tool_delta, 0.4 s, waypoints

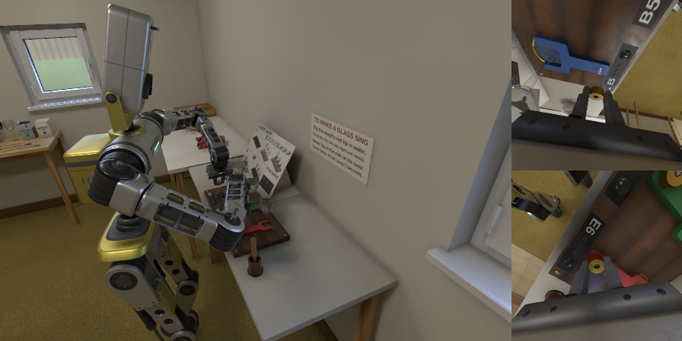R -91 692 851, 0 100 1, 30 -1 96, 26. L -205 637 1132, -18 88 44, -92 0 -39, 26. Base. Camera 746, -2 46 89, 100 5 0

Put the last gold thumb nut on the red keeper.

R499498502501500590490 L500500500500500500490 B500500500
